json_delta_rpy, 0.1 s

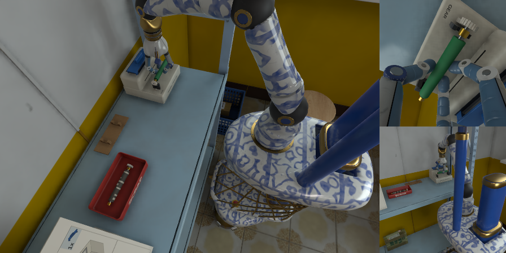R 540 -111 103, 0 1 -100, 100 -7 0, 20, tips 0 -20 147, 14 10 145, -13 10 145. Base. Camera 235 469 715, 16 -49 -85, -96 -28 -2

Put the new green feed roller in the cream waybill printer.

{"arm": {"position": {"x": 0.0, "y": 0.2, "z": -5.3}, "grip": 0.04}}
